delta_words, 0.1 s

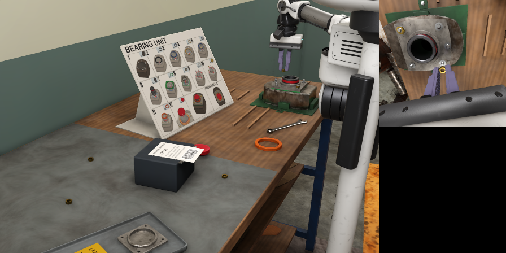R 352 386 1535, 0 100 0, -94 0 35, 12. Base. Camera 1360, 0 38 93, 100 0 0

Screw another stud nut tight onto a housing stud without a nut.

R right 1 down 6 tipaway 0 close 2 B500500500
